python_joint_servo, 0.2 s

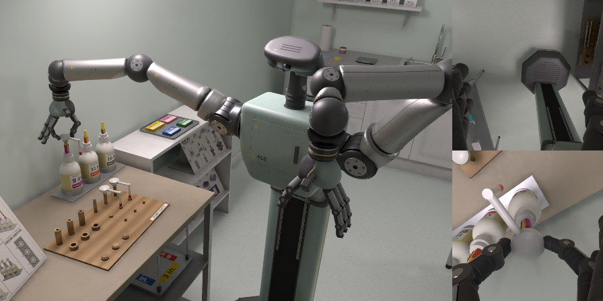R joints -29 121 -26 42 -64 62 78, 312 -834 266, 4 0 -100, 95 -31 4, 33, tips 0 -27 144, 23 85 142, 0 24 146, -23 85 143. L joints 163 34 -133 113 -78 54 -119, 425 233 420, 0 0 -100, 0 -100 0, 126, tips 0 76 145, 23 -74 147, 0 -74 147, -23 -74 147. Torso joints 713. Base. Camera 1174 481 940, -75 -49 -44, -56 82 5
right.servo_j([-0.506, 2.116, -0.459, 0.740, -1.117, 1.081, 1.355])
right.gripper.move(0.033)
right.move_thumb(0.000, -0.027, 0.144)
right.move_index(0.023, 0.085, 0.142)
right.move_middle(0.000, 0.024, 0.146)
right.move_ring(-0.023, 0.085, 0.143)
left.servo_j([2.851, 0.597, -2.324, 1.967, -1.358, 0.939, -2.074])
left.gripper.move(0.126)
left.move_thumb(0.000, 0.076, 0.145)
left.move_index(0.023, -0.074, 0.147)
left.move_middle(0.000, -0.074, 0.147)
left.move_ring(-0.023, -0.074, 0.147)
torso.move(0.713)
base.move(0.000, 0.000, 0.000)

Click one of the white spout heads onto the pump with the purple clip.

right.servo_j([-0.506, 2.111, -0.454, 0.743, -1.115, 1.073, 1.357])
right.gripper.move(0.018)
right.move_thumb(0.000, -0.006, 0.137)
right.move_index(0.023, 0.085, 0.143)
right.move_middle(0.000, -0.008, 0.132)
right.move_ring(-0.023, 0.090, 0.139)
left.servo_j([2.851, 0.596, -2.324, 1.966, -1.358, 0.940, -2.075])
